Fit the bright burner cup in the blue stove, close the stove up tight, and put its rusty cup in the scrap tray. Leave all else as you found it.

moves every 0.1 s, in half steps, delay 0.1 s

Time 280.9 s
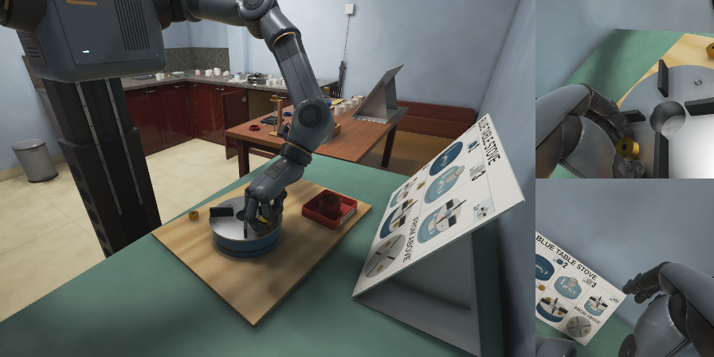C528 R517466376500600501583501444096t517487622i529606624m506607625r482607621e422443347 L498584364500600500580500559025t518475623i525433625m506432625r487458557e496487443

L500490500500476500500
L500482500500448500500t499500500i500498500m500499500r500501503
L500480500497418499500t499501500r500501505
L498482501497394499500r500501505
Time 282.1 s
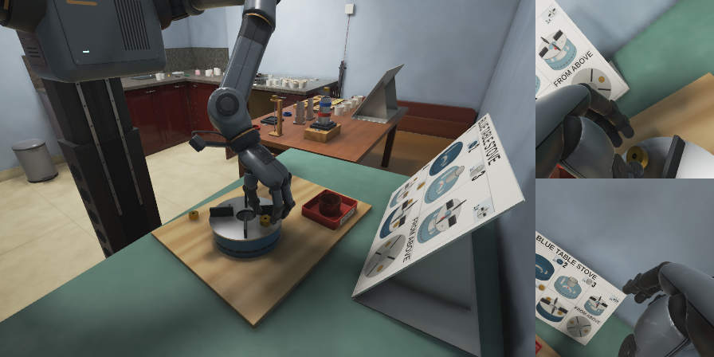C528 R517466376500600501583501444096t517487622i529606624m506607625r482607621e422443347 L498579363499600499407500537027t517475623i526431625m506431625r487459567e495473440

L497502497501380497500e451548435
L497500497502384499500
L497500497502406499500
L496502499502430499500
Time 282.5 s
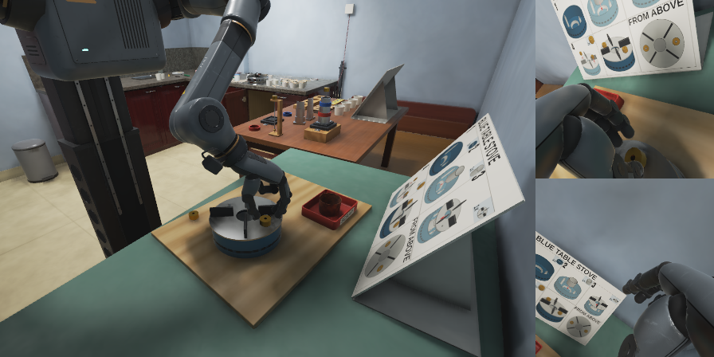C528 R517466375500600501582501443096t517487622i529606624m506607625r482607621e422442347 L498579363500600500409500458027t517475623i526431625m506431625r487459567e486484429

L498502501500462500500
hold
L500500500
hold
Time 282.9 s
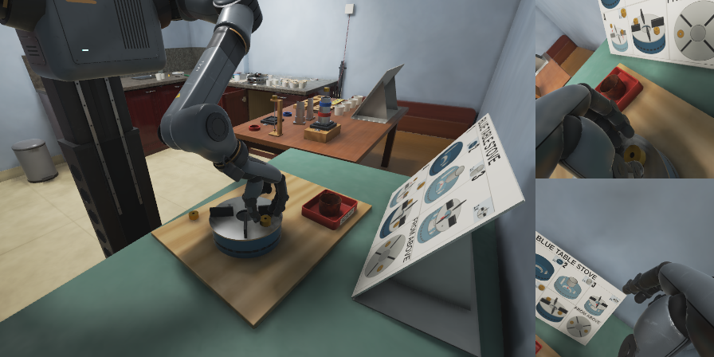C528 R517466376500600501583501444096t517487622i529606623m506607625r482607621e422442347 L498580363500600500418500443027t517475623i526431625m506431625r487459567e484487427

L499502498
L499512498
L497522499t500499501i500504500m500503500
L498522501t500496501i499506500m500505500e490508491
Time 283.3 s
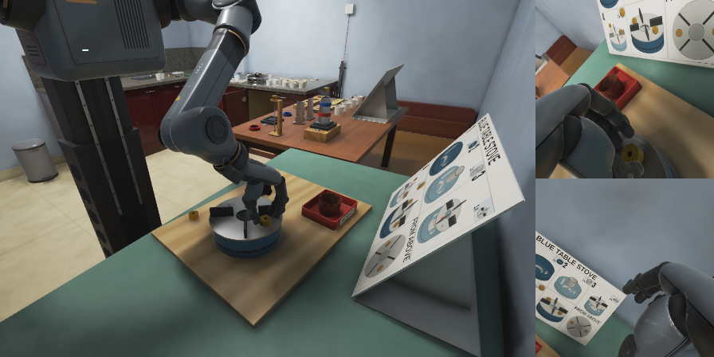C528 R517466376500600501583501444096t517487622i529606624m506607625r482607621e422442347 L498581363500600500417500444027t517475623i526431625m506431625r487459567e483488427

L501516502i499506500m500505500e495508493
L500506500t500495500i499506500m500505500e499506496
Lt500494500m500501500
Lt500494498i500503499m500502499
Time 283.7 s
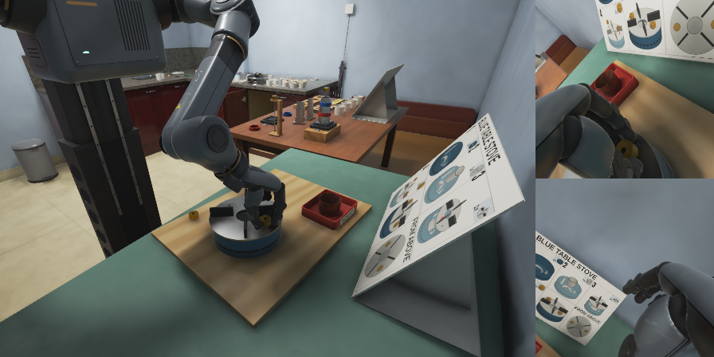C528 R517466376500600501583501444096t517487622i529606623m506607625r482607621e422443347 L498584363500600500417500443018t517472624i525437626m506436625r487459567e482489426

L498500501500504500500t501487496i499507497m500505497r500500498
L498500501500524500500t501481493i499510496m500509496r500500497
L500500500500550500500t501486496i499508497m500507497
L501500502500582500500r500500497e539458533
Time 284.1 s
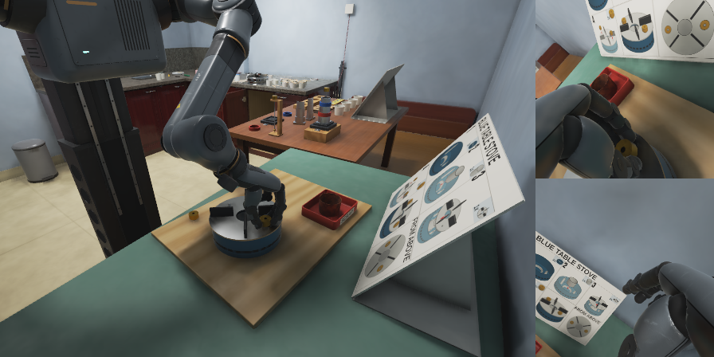C528 R517466375500600501583501444096t517487622i529606623m506607625r482607621e422443347 L497584363500600500408500460016t517469623i525438625m506436624r487459564e485487428

L501500502500606500500r500500497e545444543
L501500504500616500500t501484495i499508498m500508497
L503500503500620500500t501482494i499509497r500500497e544452558
L503500503501620502500t502481494m500509497e547472570
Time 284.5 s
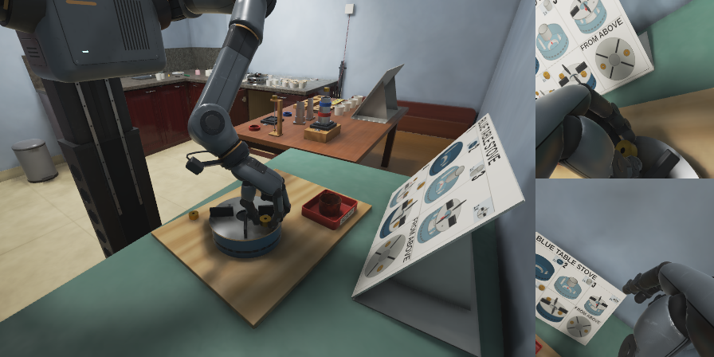C528 R517466376500600501583501444096t517487622i529606624m506607625r482607621e422443347 L497584363500600500408501540015t517470624i525439624m506437624r487459561e494476438

L503502503501620502500m500508497r500499497
L506502504501620502500r500499497
L508502504500620500500
L507502502500620500500
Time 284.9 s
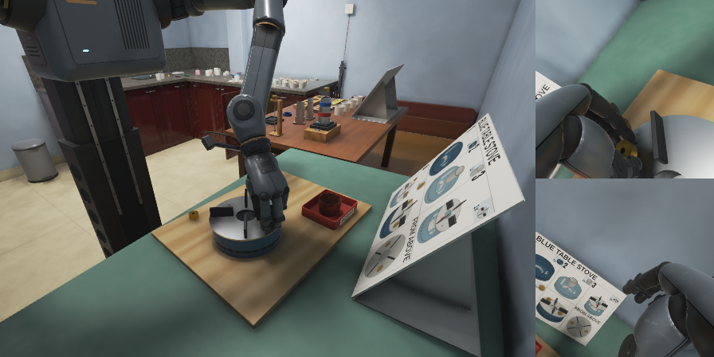C528 R517466376500600501583501444096t517487622i529606624m506607625r482607621e422442347 L497584363500600500462500593015t518470624i525438624m506437624r487458558e500475449

L509502501501620502500t501481494r500499499
L509502501501620502500e495550491
L508502499501616502500
L510502498501594502500
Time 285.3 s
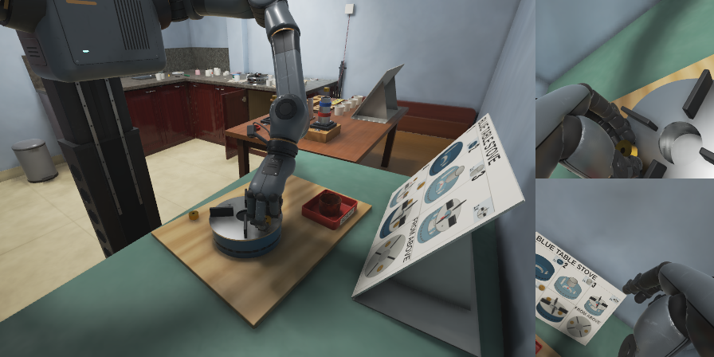C528 R517466376500600501583501444096t517487622i529606624m506607625r482607621e422443347 L497584364500600500549500587015t518470623i525438624m506437624r486457556e501481453

L508500497501568502500t500486496i499507498m500506498
L507500495500536500500t500495499i500503499m500502499
Lt500501500i500499500m500499500
L505500496t500501500i500499500
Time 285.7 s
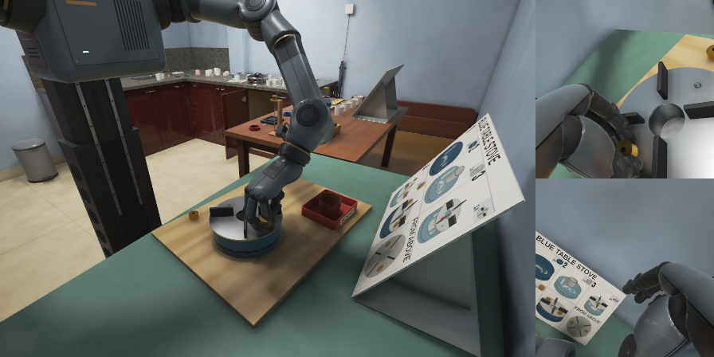C528 R517466376500600501583501444096t517487622i529606624m506607625r482607621e422443347 L497584364500600500581500559017t518470624i525437624m506437624r486457556e496489445

Lt500502500i500499500m500498500
Lt500502500i500498500m500498500
L503500497500500500500t500504500i500497500m500496500
Lm500497500
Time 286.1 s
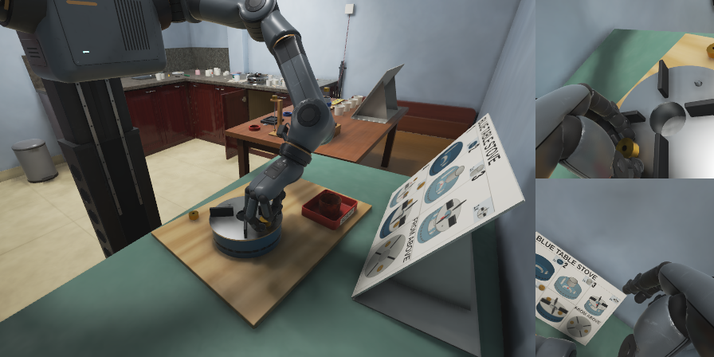C528 R517466376500600501583501444096t517487622i529606623m506607625r482607621e422443347 L498584364500600500580500560022t518473624i525434625m506434624r486457556e496489444

Li500498500
Lt499501500r500501502
L500498500500496500500r500502506
L500492500500476500500m500499500r500503507
L500484500499448498500r500502506
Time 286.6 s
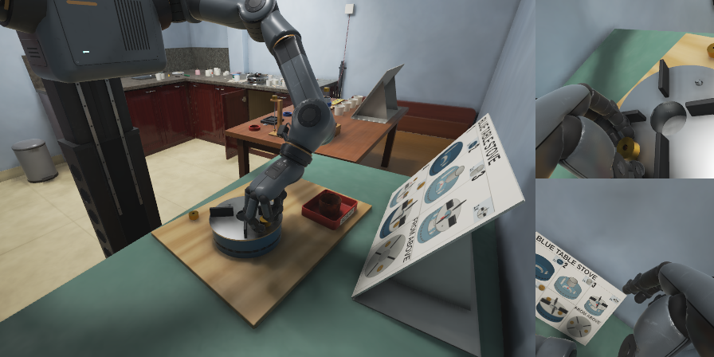C528 R517466376500600501583501444096t517487622i529606623m506607625r482607621e422443347 L498584363500600500579500562027t518476624i525432625m506432624r487459560e497488446

L498480501499418498500r500500505
L496480501498394501500i500499500
L496486501498382501500
L497492499497380499500
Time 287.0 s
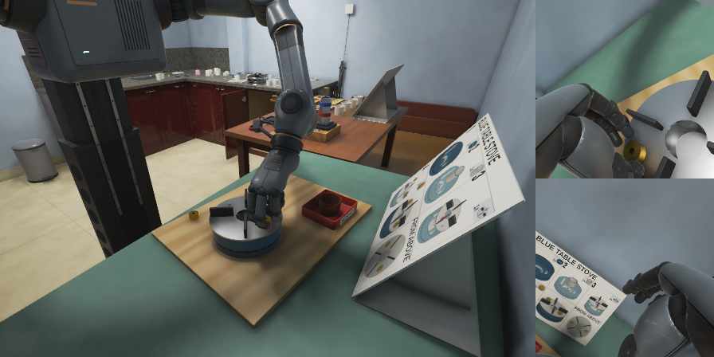C528 R517466376500600501583501444096t517487622i529606623m506607625r482607621e422443347 L498581363500600501536500593028t517476624i525431625m506431624r487460566e501479453

L499498496497380499500e481450460
L499500496499380498500e486494467
L500502500501378497500
L499502504502380499500
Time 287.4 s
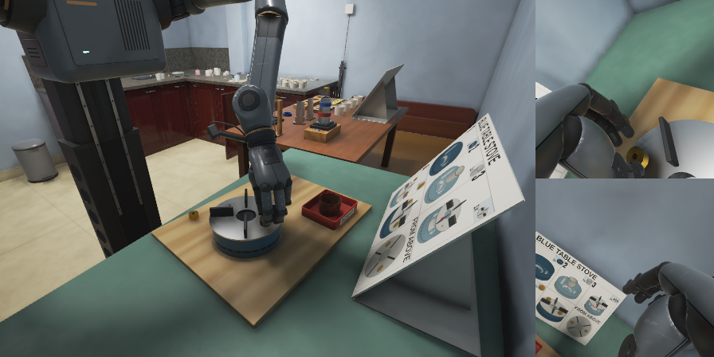C528 R517466375500600501583501444096t517487622i529606623m506607625r482607621e422443347 L498579362499600498450501586028t517476624i526431625m506431624r487460566e500470449

L498502501501380497500e466538436
L497502499501380497500
L495500498502380499500e452550432
L495500498502384499500
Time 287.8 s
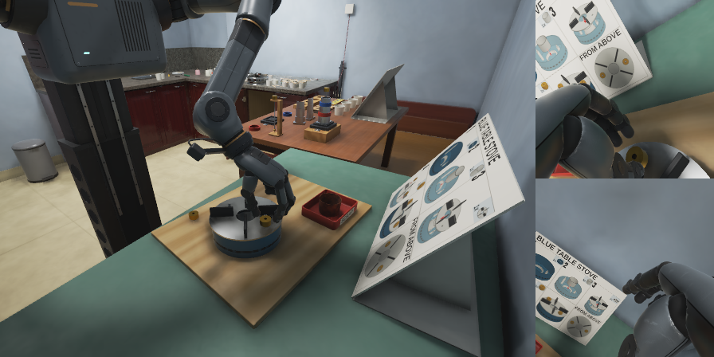C528 R517466376499600501583501444096t517487622i529606624m506607625r482607621e422443347 L498580363500600499401500516028t517476624i526431625m506431624r487460566e494478438

L495500498502404499500
L496502499502430499500e459534464
L497502499502462499500
hold
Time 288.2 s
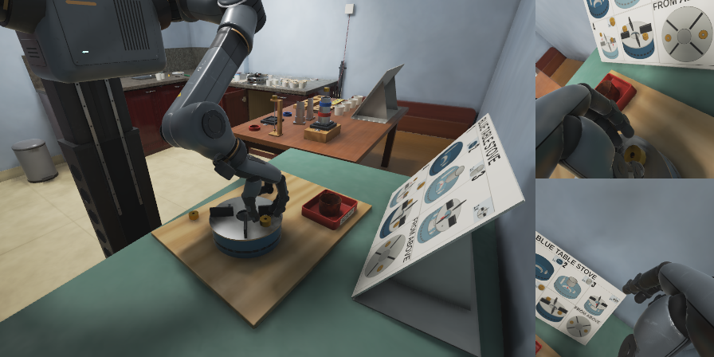C528 R517466375500600501583501444096t517487622i529606623m506607625r482607621e422442347 L498579363500600500416500445028t517476624i526431625m506431624r487460566e484488427

L500500500
hold
L500502500
L500512500
L500524500t499496500i500503500m500502500
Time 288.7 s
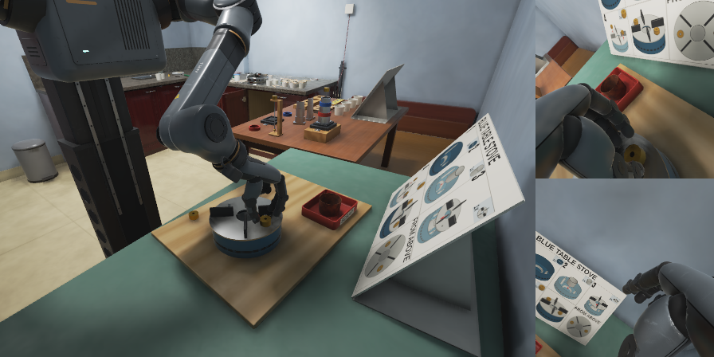C528 R517466376500600501583501444096t517487622i529606624m506607625r482607621e422443347 L498580363500600500418500443028t517476624i526431625m506431624r487460566e483488427

L500524500t499494500i499505500m500504500
L500514500i499505500m500504500
L500506500t500495500i499506500m500504500
Lt501500500i499506500m500504501
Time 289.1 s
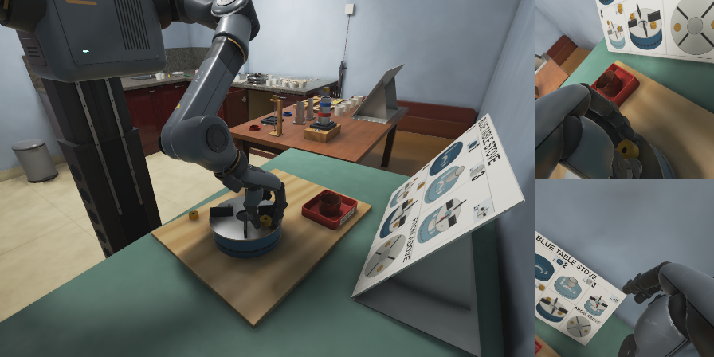C528 R517466376500600501583501444096t517487622i529606624m506607625r482607621e422443347 L498584363500600501418500443020t516471624i525435625m506434624r487460566e482491427

Li500501499m500502500
L501502502498504501500t501491498i500504499m500502499
L498502501500524500500t501483495i500506497m500504497r500500497
L500500500500550500500t502478493i499510497m500507497
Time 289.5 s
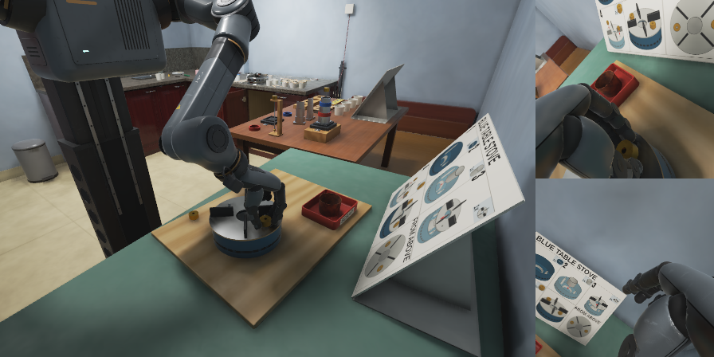C528 R517466376500600501583501444096t517487622i529606623m506607625r482607621e422443347 L498584363500600500417500444019t517472624i525437625m506436625r487460566e482491427

L503500501500582500500e542456534
L503500503500606500500t501481494i499510497m500508497r500500497
L503500503500618500500e549446554
L505500502501620502500r500500497
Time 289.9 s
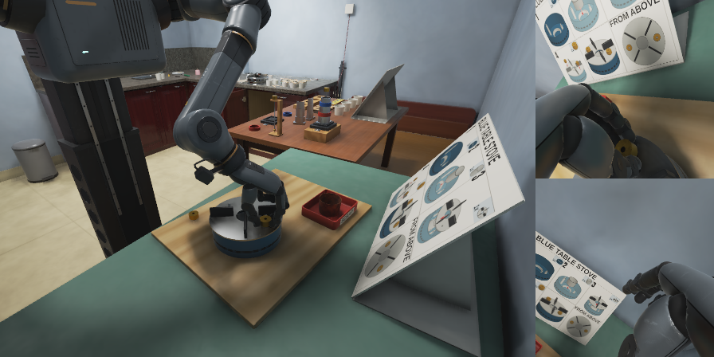C528 R517466376500600501583501444096t517487622i529606623m506607625r482607621e422443347 L497584363500600500400500497015t517469623i525438624m506437624r487460563e490483434

L505500502501620502500e539458560
L505502502501620502500r500500497
L505502502500620500500
L507502502500622500500
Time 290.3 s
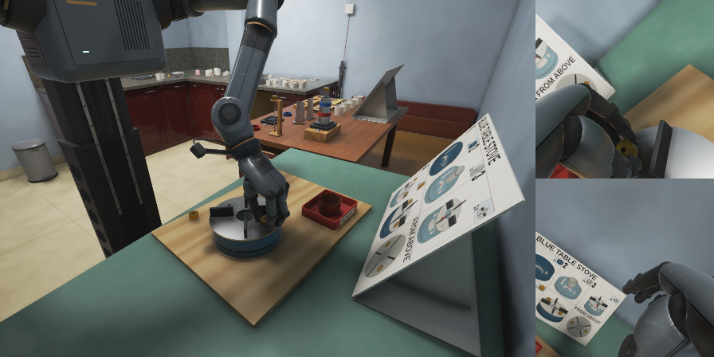C528 R517466376500600501583501444096t517487622i529606623m506607625r482607621e422443347 L497584363500600500434500575015t517469624i525438624m506437624r487460560e498475446

L507502502501622502500t501480493r500499498
L507502502501620502500
L508504499501620502500
L508502497501616502500r500498499
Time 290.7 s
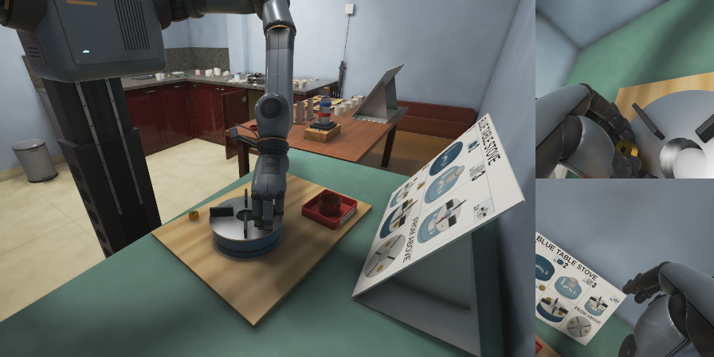C528 R517466376500600501583501444096t517487622i529606623m506607625r482607621e422443347 L497584364500600500517500599015t517469623i525438624m506437624r487459557e502479454

L508502497500596500500
L505502496500568500500t500486496i499507498m500506498r500499500
L505500496500536500500t500495499i500502500m500502500r500501500
L505500496500512500500t500501500i500499500m500499500
